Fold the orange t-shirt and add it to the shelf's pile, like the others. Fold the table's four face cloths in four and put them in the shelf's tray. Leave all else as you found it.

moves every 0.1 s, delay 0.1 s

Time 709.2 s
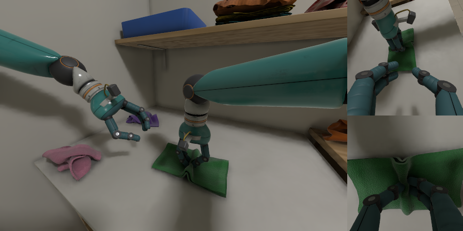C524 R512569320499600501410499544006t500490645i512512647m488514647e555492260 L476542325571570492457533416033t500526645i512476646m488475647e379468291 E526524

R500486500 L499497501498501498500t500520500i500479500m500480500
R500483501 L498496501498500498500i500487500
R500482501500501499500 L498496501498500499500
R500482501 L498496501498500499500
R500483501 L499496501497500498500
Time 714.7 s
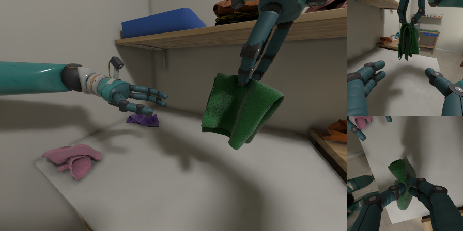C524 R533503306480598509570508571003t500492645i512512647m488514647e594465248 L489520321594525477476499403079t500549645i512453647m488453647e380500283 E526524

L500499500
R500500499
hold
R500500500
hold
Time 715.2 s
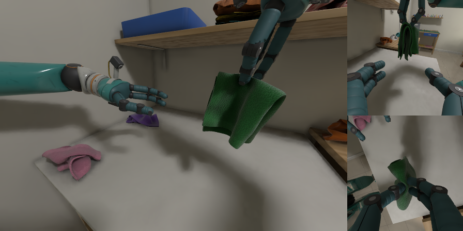C524 R533502306480598509571508570003t500492645i512512647m488514647e594465248 L489520321594525477476500403079t500549645i512453647m488453647e380500283 E526524

hold
hold
hold
hold
hold
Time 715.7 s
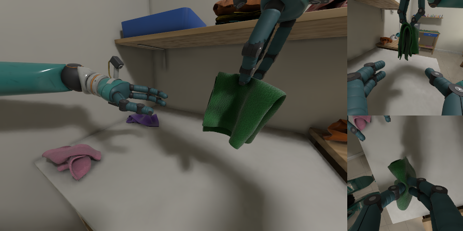C524 R533503306480598509571508570003t500492645i512512647m488514647e594465248 L489520321594525477476500403079t500549645i512453647m488453647e380500283 E526524

hold
hold
hold
hold
hold
L504500499500501499500t500503500i500497500m500497500
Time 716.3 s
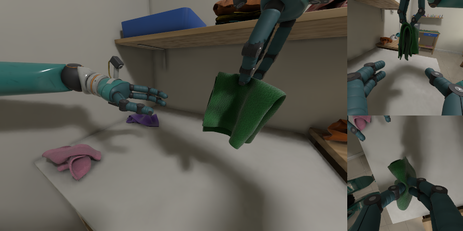C524 R533503306480598509571508570003t500492645i512512647m488514647e594465248 L489520321594525477476500403079t500549645i512453647m488453647e380500283 E526524

L508501498
L512501498500501499500
L515501497500501499500
L517501496500501499500
L518501495499502499500
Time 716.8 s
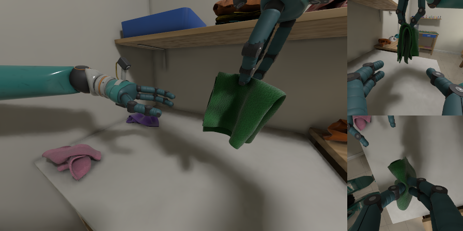C524 R533503306480598509571508570003t500492645i512512647m488514647e594465248 L496520320594522475474500403084t500552646i512450647m488450647e384503286 E526524

L518501495499502499500
L518501495500502499500
L519501495500502498500
L519501495
L518501494500501499500
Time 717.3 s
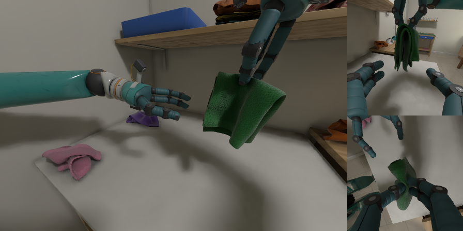C524 R533503306480598509571508570003t500492645i512512647m488514647e594465248 L506521317594520471471500404084t500552646i512450647m488450647e391507289 E526524

L518501494500502499500e511503507
L518501494e512502507
L518501494500501499500e512503505
L518501494500501499500e512504505
L518502494
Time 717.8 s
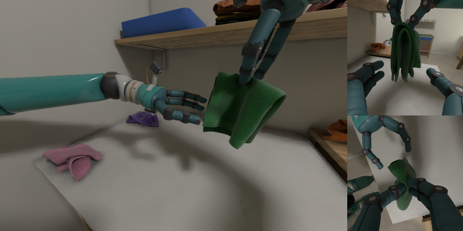C524 R533503306480598509571508570003t500492645i512512647m488514647e594465248 L516522313593518469468500405084t500552646i512450647m488450647e398510292 E526524

L517501494500501500500
L515500494
L512501495500501499500
L508500496
L504500498
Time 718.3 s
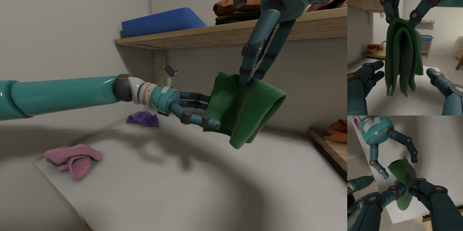C524 R533503306480598509571508570003t500492645i512512647m488514647e594465248 L523522310593517467466501406084t500552646i512450647m488450647e403512294 E526524

hold
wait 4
Lt500493500i500505500m500504500
hold
Li500505500m500504500
Lt500498500i500505500m500504500
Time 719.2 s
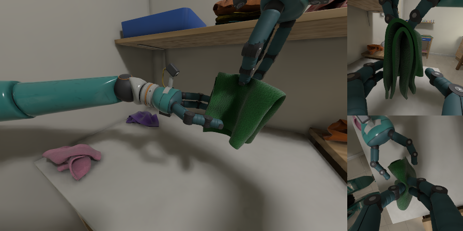C524 R533503306480598509571508570003t500492645i512512647m488514647e594465248 L524522310593517467466501406075t500546646i512454647m488453647e403512294 E526524

Li500505500m500505500
Lt500504500i500505500
Lt500504500i500505500m500505500
Li500505500m500505500
Li500505500m500505500
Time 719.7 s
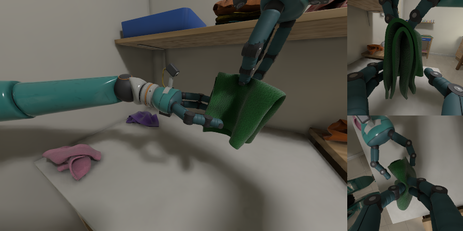C524 R533503306480598509571508570003t500492645i512512647m488514647e594465248 L524522310593517467466501406072t500548646i512460647m488459647e403512294 E526524

Li500505500m500505500
Li500505500m500505500
Li500505500m500505500
Li500505500m500505500
Li500505500m500505500
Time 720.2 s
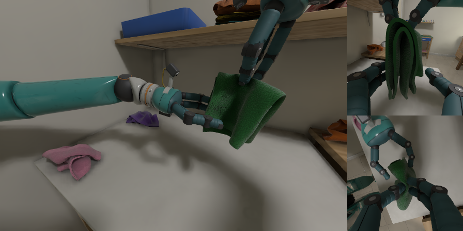C524 R533503306480598509571508570003t500492645i512512647m488514647e594465248 L524522310593517467466501406065t500549646i512467647m488466647e403512294 E526524

Li500505500m500505500
Li500505500m500506500
Li500505500m500506500
Li500505500m500506500
Li500505500m500506500
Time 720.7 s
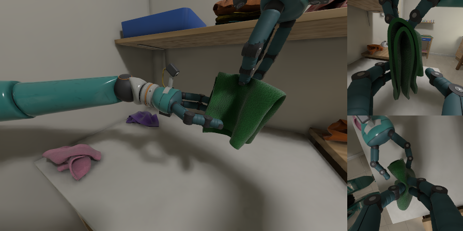C524 R533503306480598509571508570003t500492645i512512647m488514647e594465248 L524522310593517467466501406058t500549646i512474647m488473647e403512294 E526524

Li500505500m500506500
Li500505500m500506500
Li500505500m500506500
Li500505500m500506500
Li500505500m500506500
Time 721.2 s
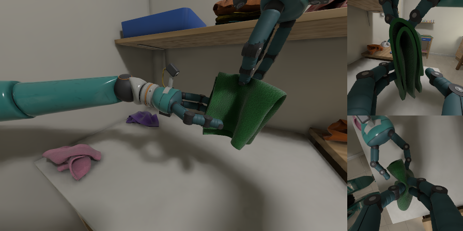C524 R533503306480598509571508570003t500492645i512512647m488514647e594465248 L524522310593517467466501406051t500549646i512481647m488482647e403512294 E526524

Li500505500m500506500
Li500505500m500506500
Li500505500m500506500
Li500505500m500506500
Li500505500m500506500
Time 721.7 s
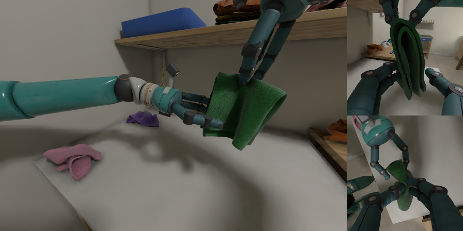C524 R533503306480598509571508570003t500492645i512512647m488514647e594465248 L524522310593517467466501406043t500549646i512488647m488490647e403512294 E526524

Li500505500m500506500
Li500506500m500506499
Li500506500m500506499
Li500506500
Li500506500
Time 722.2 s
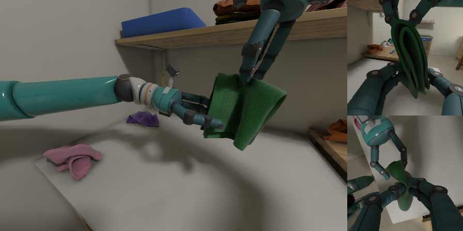C524 R533503306480598509571508570003t500492645i512512647m488514647e594465248 L524522310593517467466501406035t500549646i512495647m488498647e403512294 E526524

Lt500494500i500503498m500502499
Lt500489500i500505497m500505498
Lt500485499i500507496m500508496
Lt500488499m500508497
Lt500491499i500507498m500505498
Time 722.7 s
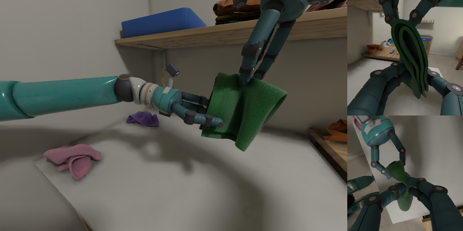C524 R533503306480598509571508570003t500492645i512512647m488514647e594465248 L524522310593517467466501406017t500538645i512502644m488504644e403512294 E526524

Lt500493499
Lt500493499
hold
Lt500494499
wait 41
Rt500505497i500495498m500493497
Rt500497499i500502499m500499498
Rt500487501i500510500m500508499
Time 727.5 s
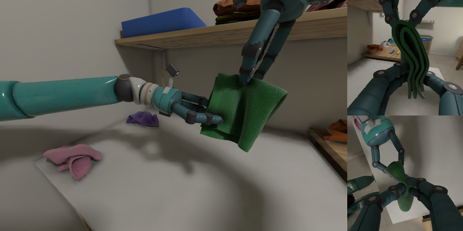C524 R533503306480598509571508570004t500491645i512512646m488514647e594465248 L524522310593517467466501406009t500532645i512505644m488506644e403512294 E526524

Rt500482501i500513500m500512500
Rt500483501i500512501m500512500
Rt500491500i500507500m500507500
hold
hold
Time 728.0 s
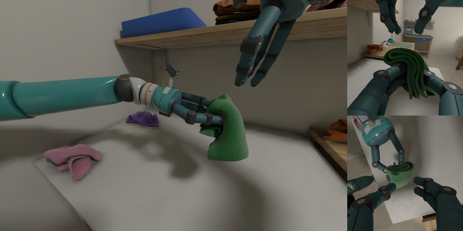C524 R533503306480598509571508570035t500473646i512525647m488526646e594465248 L524522310593517467466501406009t500532645i512505644m488506644e403512294 E526524

hold
hold
hold
hold
hold
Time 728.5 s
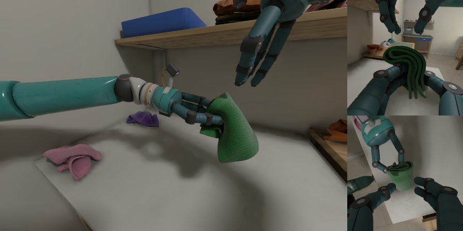C524 R533503306480598509571508570035t500473645i512525646m488526646e594465248 L524522310593517467466501406009t500532645i512505644m488506644e403512294 E526524

hold
hold
hold
R501492500
R502483499
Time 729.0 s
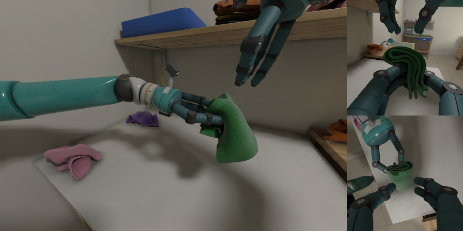C524 R533501306480598509571508570035t500473645i512525646m488526646e594464248 L524522310593517467466501406009t500532645i512505644m488506644e403512294 E526524

R504476497501500501500
R507474496501500502500
R511478495501499502500
R514486493502498503500
R517495490505497505500
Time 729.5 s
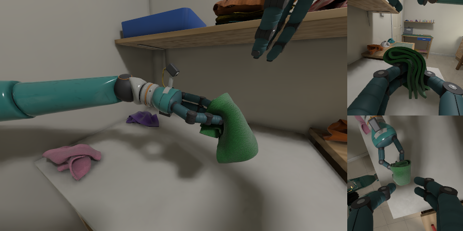C524 R538490304477597511569508572035t500473645i512525646m488526646e598460244 L524522310593517467466501406009t500532645i512505644m488506644e403512294 E526524

R522501487507496507500
R526504484508496508500
R529505482508496508500e531515461
R530507481507495508500
R531507481507495508500
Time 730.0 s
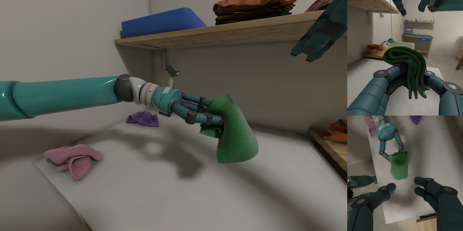C524 R552492295462590522563507578035t500473645i512525646m488526646e614468226 L524522310593517467466501406009t500532645i512505644m488506644e403512294 E526524

R530509482508495508500
R529509484508495507500
R526510486507496506500
R524511488508497506500
R523514489508498506500
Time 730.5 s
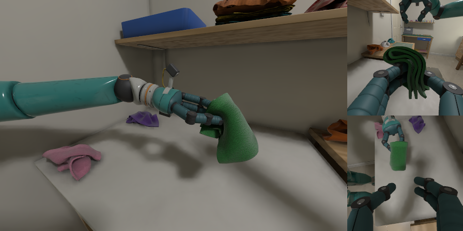C524 R567497287448579532556503583035t500473645i512525646m488526646e623477203 L524522310593517467466501406009t500532645i512505644m488506644e403512294 E526524

R523517490508498505500
R522520491508498505500
R522522491508498505500
R521525492508498505500
R520527493508498505500
